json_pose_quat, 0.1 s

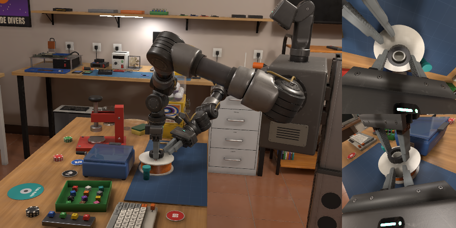R 505 39 68, 39 82 -42, 90 -43 0, 20. L 533 96 77, 0 0 -100, -34 94 0, 57. Camera -10 1337 643, 35 -89 -29, -93 -37 3
{"right": {"position": [0.505, 0.039, 0.068], "rotation": [0.288, -0.712, -0.449, -0.457], "gripper": 0.020}, "left": {"position": [0.533, 0.096, 0.077], "rotation": [0.001, 0.174, -0.985, 0.002], "gripper": 0.057}}

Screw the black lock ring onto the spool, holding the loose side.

{"right": {"position": [0.505, 0.039, 0.065], "rotation": [0.286, -0.715, -0.450, -0.453]}, "left": {"position": [0.533, 0.096, 0.075], "rotation": [0.002, 0.172, -0.985, 0.002], "gripper": 0.047}}
